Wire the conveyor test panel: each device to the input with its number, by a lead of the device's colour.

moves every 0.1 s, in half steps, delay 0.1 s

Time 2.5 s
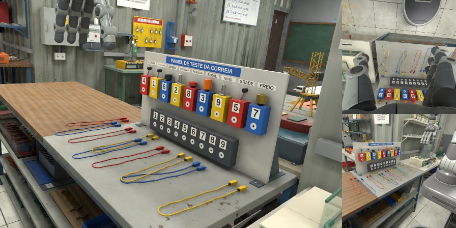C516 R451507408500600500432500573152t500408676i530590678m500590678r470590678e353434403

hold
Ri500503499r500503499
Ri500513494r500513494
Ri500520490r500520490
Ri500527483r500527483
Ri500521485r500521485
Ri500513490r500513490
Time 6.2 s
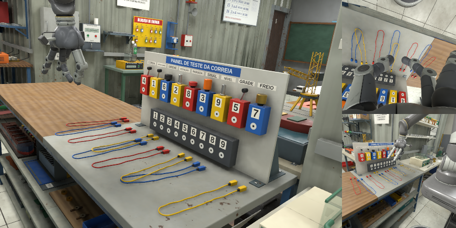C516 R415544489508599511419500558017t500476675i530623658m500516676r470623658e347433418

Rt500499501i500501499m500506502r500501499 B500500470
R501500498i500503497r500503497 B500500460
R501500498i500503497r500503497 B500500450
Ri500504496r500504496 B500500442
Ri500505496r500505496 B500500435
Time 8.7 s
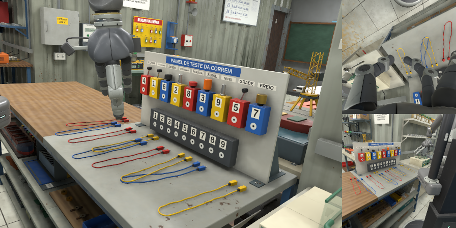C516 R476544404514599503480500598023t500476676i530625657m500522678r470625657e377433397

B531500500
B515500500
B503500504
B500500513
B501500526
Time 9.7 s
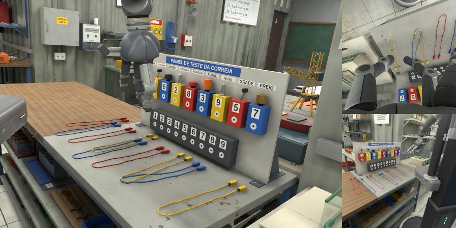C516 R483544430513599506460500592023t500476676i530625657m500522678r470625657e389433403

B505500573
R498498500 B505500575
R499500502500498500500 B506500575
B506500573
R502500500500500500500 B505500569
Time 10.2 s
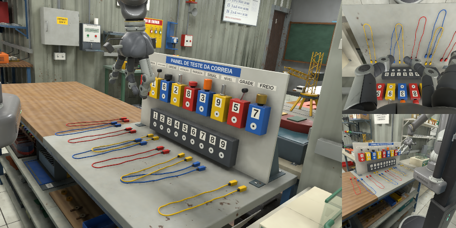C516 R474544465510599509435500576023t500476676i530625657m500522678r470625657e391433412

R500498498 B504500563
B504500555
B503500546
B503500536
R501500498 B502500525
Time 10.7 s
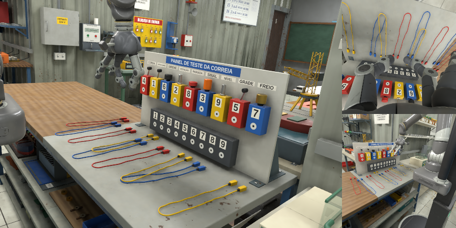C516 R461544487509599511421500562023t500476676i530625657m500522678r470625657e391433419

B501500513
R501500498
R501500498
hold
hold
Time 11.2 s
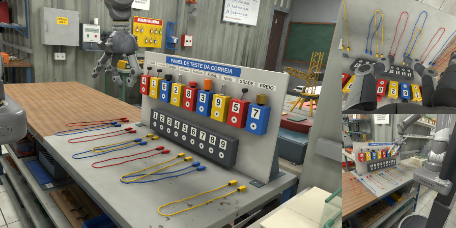C516 R460544489508599511420500560023t500476676i530625657m500522678r470625657e391433419

R498474499
R498444499e419496556
R497426513
R499424527
R507454529
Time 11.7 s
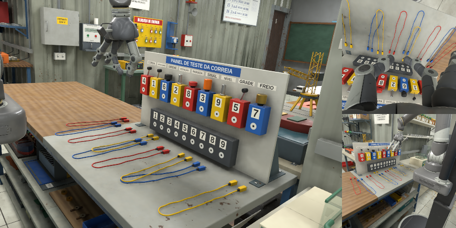C516 R460529492509599511420500560023t500476676i530625657m500522678r470625657e378432428

R511486534498498500500
R512498538e605508442
R512502540500498500500e587512468
R510512547
R514524554500496500500
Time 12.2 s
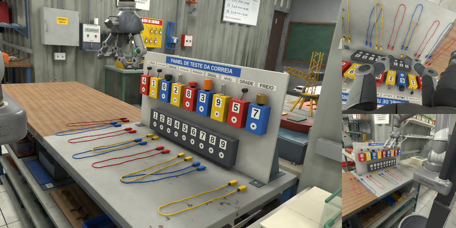C516 R462528501508599510419501559023t500476676i530625657m500522678r470625657e397434418

R519534557500496500500
R520544563500496498500
R519554574500494498500
R519566576500492498500
R522576569500492498500
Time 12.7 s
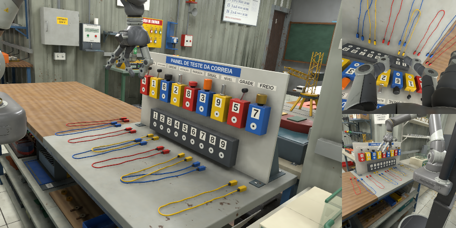C516 R468543521508599509416502554023t500476676i530625657m500522678r470625657e427446428

R520580561500492498500
R518584555500490498500
R517588551501490498500
R519588549501492498500e545558548
R516588547500492498500e542562551
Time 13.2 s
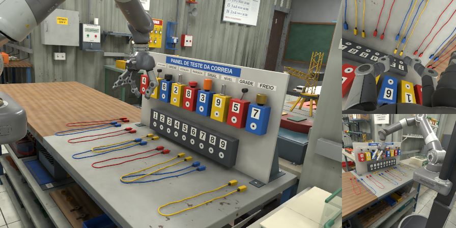C516 R473567537508599507412503547023t500476676i530625657m500522678r470625657e442462444

R517588549500492498500e534562553
R517588549501494498500e528562553
R518588547501494498500e524566552
R518588547501494498500e522570552
R518588547501496498500e517572551
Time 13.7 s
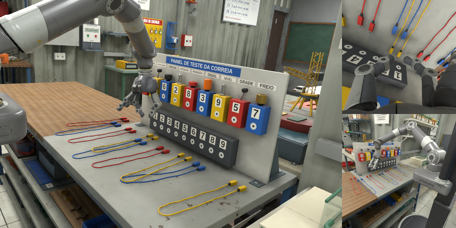C516 R478592551508599506409505542023t500476676i530625657m500522678r470625657e450481460

R517574541
R512556530
R509532518
hold
R502500500
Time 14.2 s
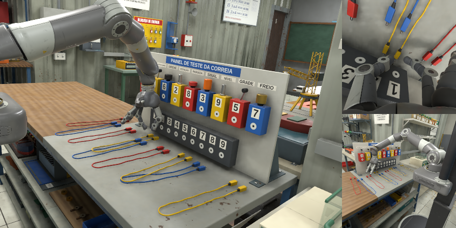C516 R480606558509599507409505541023t500476676i530625657m500522678r470625657e451493468

R501498498500500500500
hold
hold
R500508500500498500500
R500522500
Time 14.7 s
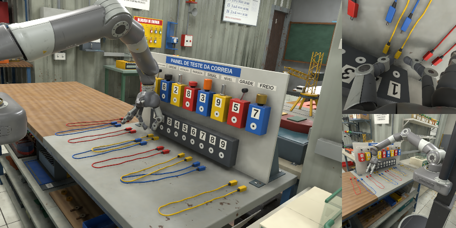C516 R480607558509599506409505540023t500476676i530625657m500522678r470625657e452493468

R502532500500498500500
R502530500
R500524500
R500518500t500501500
R500512500t500505500m500496500
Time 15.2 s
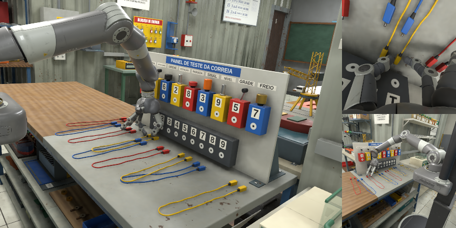C516 R480614558508599506408505540022t500476676i530625657m500522677r470625657e452497470

R501508498m500497501
R501510498t500505500m500497501
Rt500505500m500497501
R505512497t500505500m500497501
Rt500501500m500500501
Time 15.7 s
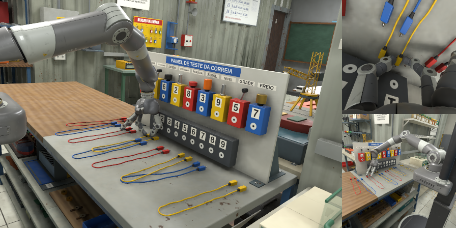C516 R480614558508599507408505539014t500482676i530625657m500519677r470625657e452498470

Rt500512494i500496504m500481492r500496504
R505512497t500523488i500493506m500463481r500493506
R500494492t500530483i500493506m500456473r500493506
R494468483t500528485i500492506r500492506
R488436476504500499500i500492506m500457474r500492506e501446463
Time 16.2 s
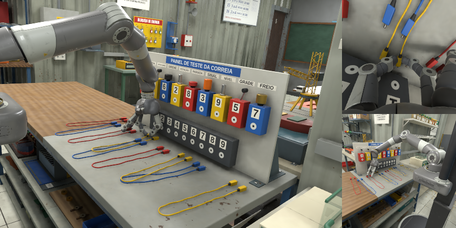C516 R480612556509599507408505540007t500485674i530617663m500516676r470617663e452494468

R479416468506504500500i500492506r500492506e500430444
R479418466513512503500i500492505r500492505e498428436
R480434472520518505500i500492505r500492505
R476454479522520507500i500492505r500492505
R468472488522518507500i500492504r500492504
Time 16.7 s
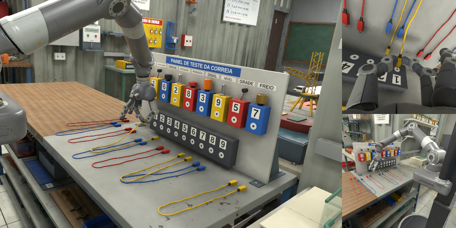C516 R475593549508598518413498549007t500485674i530606671m500516676r470606671e452479454

R469498502522518507500
R477524516524520506500
R501542529522518505500i500495502r500495502
R531552540517514504500
R544550542511508503500
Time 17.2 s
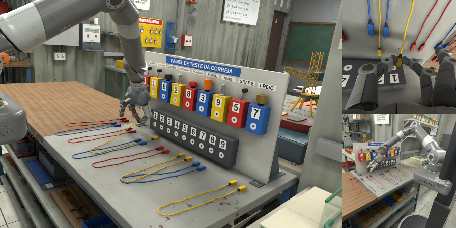C516 R472599555509592538424481562007t500485674i530596676m500516676r470596676e453478449

R540540535
R526522520502500500500
R510508508
hold
hold
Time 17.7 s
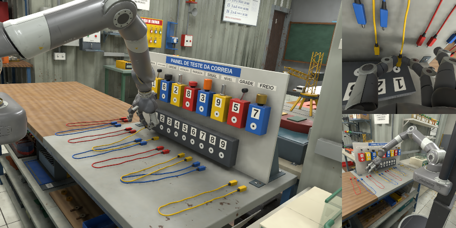C516 R478605560509591540425479563007t500485674i530595676m500516676r470595676e457486452

hold
R502500501
R505500503
R506500507502502500500
R508500508
R510500508
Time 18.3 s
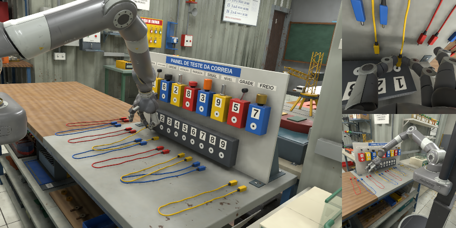C516 R480605561509591541425479563007t500485674i530595676m500516676r470595676e457486453

R510500506
R507496504
R507490504
R509488504
R511488503
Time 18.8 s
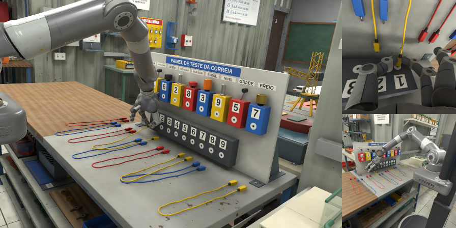C516 R481604562509591541425479563007t500485674i530595676m500516676r470595676e457487453

R514490507
R517492508
R515496509
R515498511501500498500
R517498510
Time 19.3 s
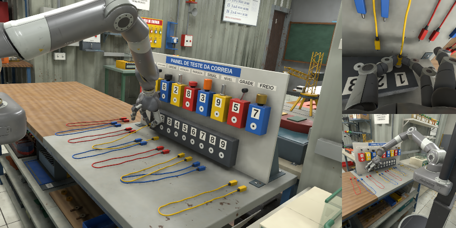C516 R482603562508591540425479563007t500485674i530595676m500516676r470595676e458488453

R517496510
hold
hold
R518496514
R520496515
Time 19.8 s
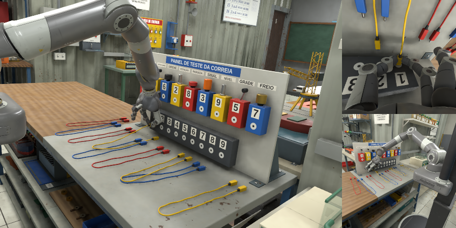C516 R483603563508591540425479563007t500485674i530595676m500516676r470595676e458489453

R515498511
R510498508
hold
hold
hold
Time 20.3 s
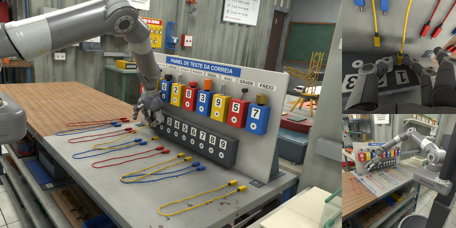C516 R484603564509591540425479563007t500485674i530595676m500516676r470595676e458489454

hold
hold
hold
hold
hold
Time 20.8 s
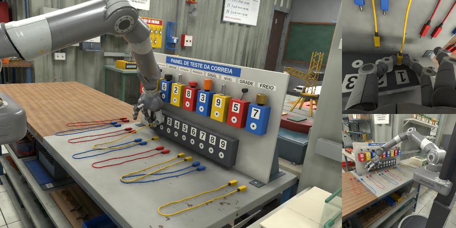C516 R484603564509591540425479563007t500485674i530595676m500516676r470595676e458489454

hold
hold
hold
hold
hold
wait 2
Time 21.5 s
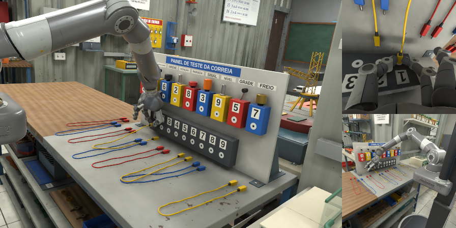C516 R484603564509591541425479563007t500485674i530595676m500516676r470595676e458489454

hold
hold
hold
hold
hold
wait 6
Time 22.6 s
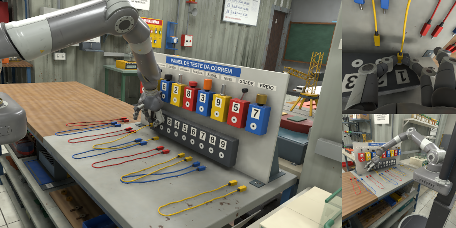C516 R484603564509591541425479563007t500485674i530595676m500516676r470595676e458489454

hold
R500500500t500518492m500472487
R497500497t500503499m500495499
Rt500499500m500501500
R498500499t500498500m500502500
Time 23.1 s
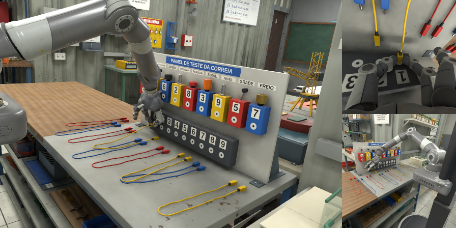C516 R484603564509591541425479563010t500484675i530595676m500518677r470595676e458489454

Rt500497499m500502499
hold
R500498498
R499492496m500499500
R497472486t500497501i500514493m500500501r500514493
R494448475t500496501i500520489m500502501r500520489
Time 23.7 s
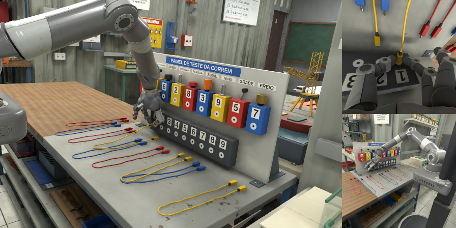C516 R483602563509591541425479563014t500481674i530595676m500519676r470595676e457488453

R493426465498498500500t500496502i500519488m500502501r500519488e491452455
R491414457494496500500t500497501i500515489m500502501r500515489e487448450
R493422456487494499500t500498501i500511491r500511491
R495440456479492499500
R499476455475490498500i500504497m500501500r500504497
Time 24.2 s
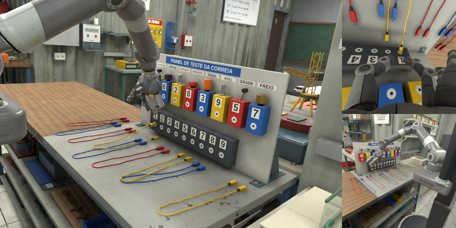C516 R481580551509594533422486561021t500477676i530622659m500521678r470622659e452473442

R505508455473488499500t500499500
R510540473472488497500
R513564495472488497500
R514584515475488498500
R515590527481492497500
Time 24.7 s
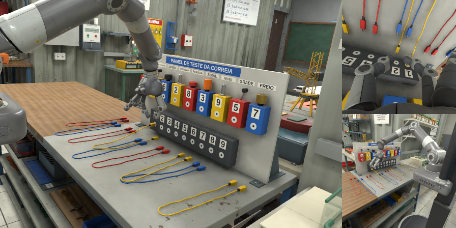C516 R484590545509599512416500554023t500476676i530624657m500522678r470625657e452476449

R513578526489496497500
R509556518
R506528509
R502508501
Re505504497
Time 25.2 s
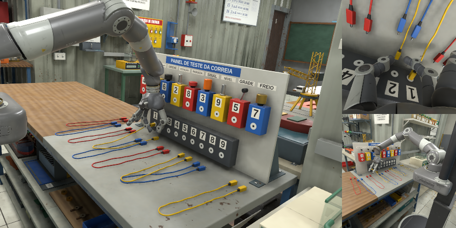C516 R486606550509599505415505552023t500476676i530624657m500522678r470624657e454490463

hold
R500500500
R500502500
R500514502500502500500
R500528502500506500500
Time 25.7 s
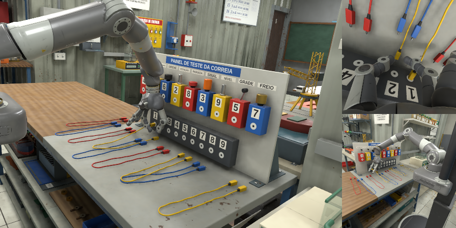C516 R486607550510599506415505552023t500476676i530624657m500522678r470624657e454491463

R502534501
R500532500500502500500
R500524500
R500516500t500504500m500497500
R500512498m500496500
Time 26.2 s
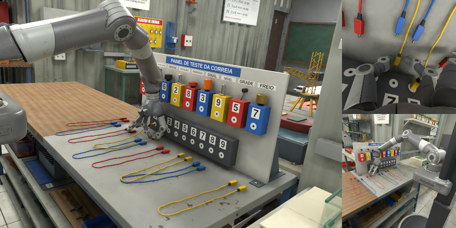C516 R487614550510599505416505554021t500477676i530624657m500521677r470624657e455496465

R500510498t500504500
R501512498t500504500m500497501
R505512497t500504500m500497501
R505514495t500504500m500497501
Rt500504500
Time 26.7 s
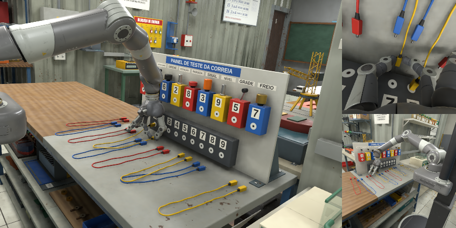C516 R486614550509599506416504554013t500482676i530624657m500518677r470624657e455496465

Rt500506498m500492498
R503508495t500518492i500497503m500473488r500497503
R498488490t500529484i500493506m500457475r500493506
R488462485t500531483i500491507m500455472r500491507
R479428481502502500500i500492506r500492506
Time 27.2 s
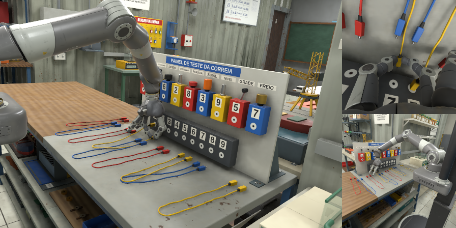C516 R485611548510599505416505554007t500485675i530618663m500516677r470618663e454492463

R472416480i500492506r500492506e487436464
R481446488i500492505r500492505
Ri500492505r500492505
R500500502i500492505r500492505
Ri500492505r500492505
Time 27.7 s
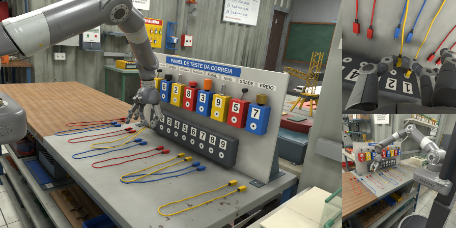C516 R481599546510599506417505555007t500486675i530606671m500516677r470606671e452483458

hold
hold
hold
R482462488508502500500
R462424479517506502500
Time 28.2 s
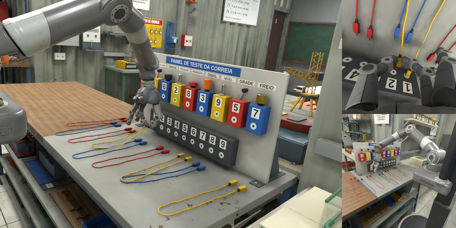C516 R480596545510599508417503556007t500486675i530600675m500516677r470600675e452479455

R447412477521508503500
R441422488524508504500
R447424509524510504500e477448442
R460420529524510504500e479464458
R479424549524508504500
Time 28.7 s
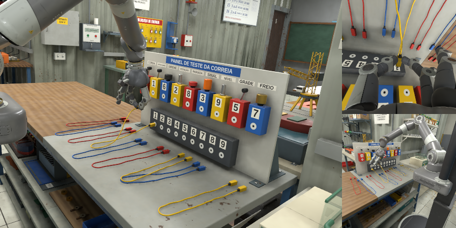C516 R466573546509595530422488562007t500486675i530600675m500516677r470600675e444462439

R496436565519506503500
R517466574513504503500
R528494571509502502500
R532516554504502501500
R529524534
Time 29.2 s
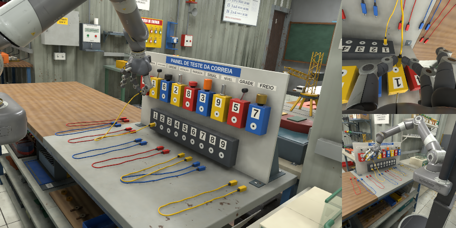C516 R470565564509591540425480563007t500486675i530600675m500516677r470600675e446467445

R517516516
hold
hold
hold
hold
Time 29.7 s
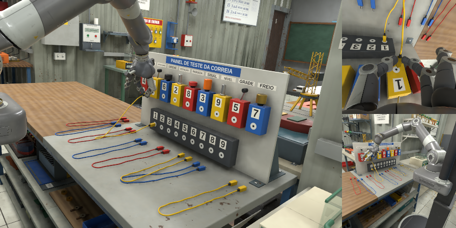C516 R472567566509591540425480563007t500486675i530600675m500516677r470600675e448469447

hold
hold
R500500500
R502500500
R507502502500502500500
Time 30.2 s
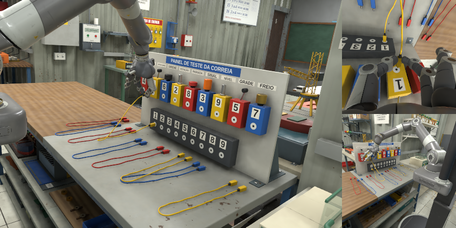C516 R472567566509591540425480563007t500486675i530600675m500516677r470600675e448469447

R509502504500504500500
R508500506
R508500508
R510500508
R510498508
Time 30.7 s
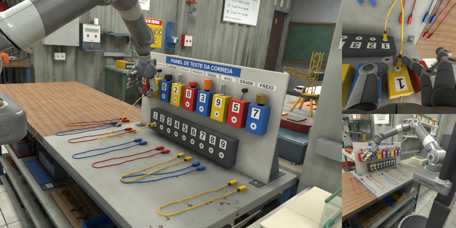C516 R475568567510591540426480564007t500486675i530600675m500516677r470600675e448471449

R510492506
R509490504
R511488503
R514488505
R514492507
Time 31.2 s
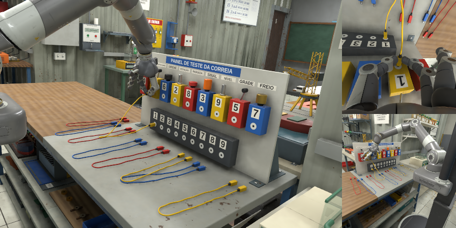C516 R476566568509591540426480564007t500486675i530600675m500516677r470600675e448471449

R517494510
R522496513
R527496516
R522498515
hold
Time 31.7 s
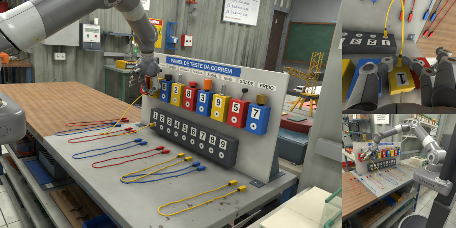C516 R478565569509591540426480564007t500486674i530600675m500516677r470601674e449473451

R517500508
hold
hold
hold
hold
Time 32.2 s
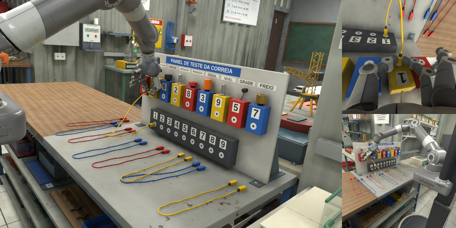C516 R478565569509591540425479563007t500486674i530600675m500516677r470601674e449473450

hold
hold
hold
hold
hold
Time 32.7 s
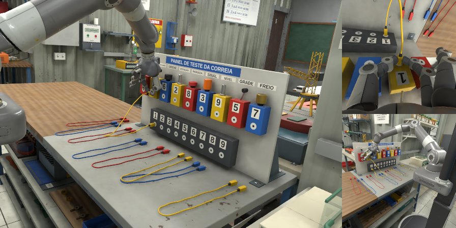C516 R478565569509591540425480563007t500486674i530600675m500516677r470601674e449473450

hold
hold
R513500509
hold
R512500507t500521490m500466483
R505500503t500506497m500489496
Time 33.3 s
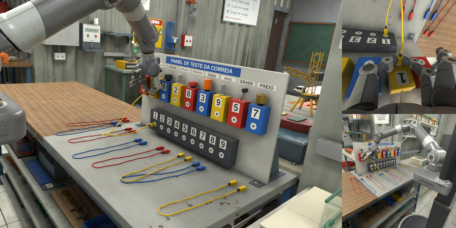C516 R478565569509591540425480563007t500486674i530600675m500516677r470601674e449473451

R500500500t500499500m500501500r500501500
Rt500498500m500502500r500501500
Rt500497500m500502500r500499500
Rt500497500m500502500r500499500
R502498501t500497500
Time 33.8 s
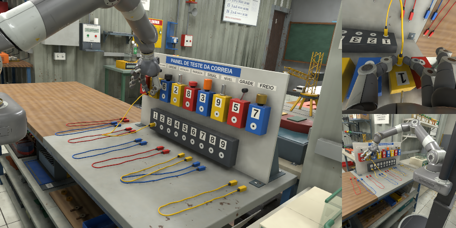C516 R478566569510591540425480563014t500483675i530600675m500520678r470601674e449472450

R500496500
R499492496m500499500
R500474485
R501454471e496476468
R496438452t500497500i500508495r500508495
